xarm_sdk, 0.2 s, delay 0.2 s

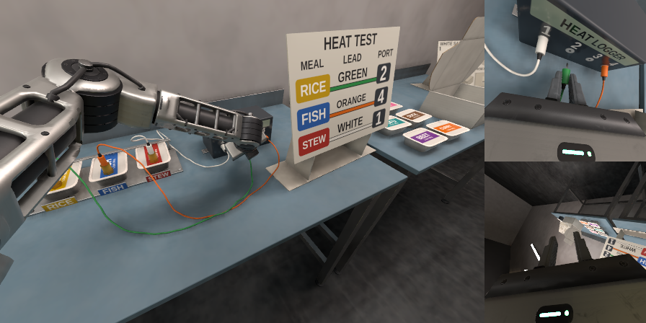R 123 -503 342, 81 -40 -42, 3 75 -66, 32. L 637 177 54, 66 25 -71, 63 -70 34, 15. Base. Head 17 38. Camera 123 25 422, 75 23 -61, 29 -96 0
right.set_servo_cartesian([122.7, -503.3, 341.8, -122.9, 38.7, -138.0])
right.set_gripper_position(244)
left.set_servo_cartesian([636.9, 176.7, 54.1, 154.3, -38.0, 58.5])
left.set_gripper_position(113)
base.move(0.0, 0.0, 0.0)
head.move(16.9, 37.9)

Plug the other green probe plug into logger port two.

right.set_servo_cartesian([122.7, -503.2, 341.8, -122.9, 38.7, -138.0])
left.set_servo_cartesian([655.3, 192.1, 53.8, 154.4, -38.0, 59.3])
left.set_gripper_position(3)
base.move(0.0, 0.1, 0.0)
